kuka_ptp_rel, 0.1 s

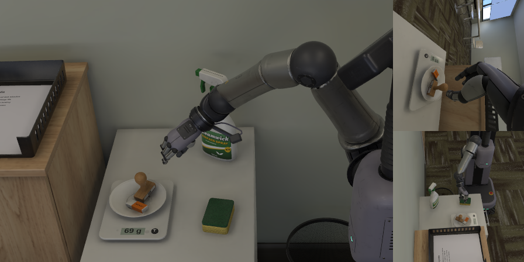R joints 156 -10 -28 117 -81 42 30, 526 -239 174, 41 -28 -87, 69 71 10, 18, tips 12 18 104, 13 61 106, 5 37 62, -8 34 55. Torso joints 481. Camera 310 984 1158, 10 -80 -59, -99 -7 -7

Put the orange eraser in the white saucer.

PTP_REL {A1 0.03, A2 0.05, A3 -0.06, A4 0.11, A5 0.05, A6 0.05, A7 -0.17}
